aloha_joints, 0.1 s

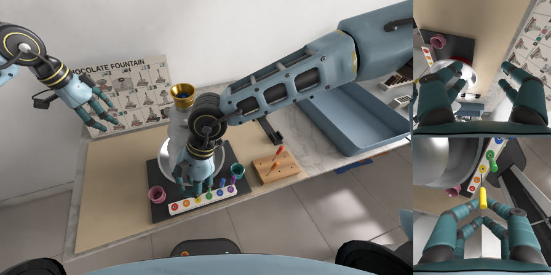R joints 122 15 -119 120 -51 47 36, 278 35 214, -24 23 -94, -71 -70 1, 6, tips 18 -10 131, 19 12 131, -19 6 130, -19 -4 130. L joints 82 68 -70 104 -83 89 61, 483 280 279, 11 -23 -97, 91 42 0, 65, tips 18 40 131, 19 -41 131, -19 -40 131, -19 40 131. Torso joints 728. Base. Head -3 54. Camera 126 -2 638, 59 -3 -81, -5 -100 0
[1.430, 1.182, -1.229, 1.811, -1.446, 1.561, 1.067, 0.58, 0.018, 0.040, 0.131, 0.019, -0.041, 0.131, -0.019, -0.040, 0.131, -0.019, 0.040, 0.131, 2.130, 0.267, -2.077, 2.098, -0.898, 0.819, 0.621, 0.05, 0.018, -0.010, 0.131, 0.019, 0.012, 0.131, -0.019, 0.006, 0.130, -0.019, -0.004, 0.130, 0.728, 0.000, 0.000, 0.000, -0.047, 0.941]

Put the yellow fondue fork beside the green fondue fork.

[1.430, 1.183, -1.228, 1.813, -1.446, 1.561, 1.067, 0.58, 0.018, 0.040, 0.131, 0.019, -0.041, 0.131, -0.019, -0.040, 0.131, -0.019, 0.040, 0.131, 2.098, 0.238, -2.106, 2.083, -0.917, 0.801, 0.625, 0.00, 0.018, 0.003, 0.125, 0.019, -0.009, 0.121, -0.019, -0.011, 0.121, -0.019, 0.012, 0.120, 0.728, 0.000, 0.000, 0.000, -0.049, 0.941]
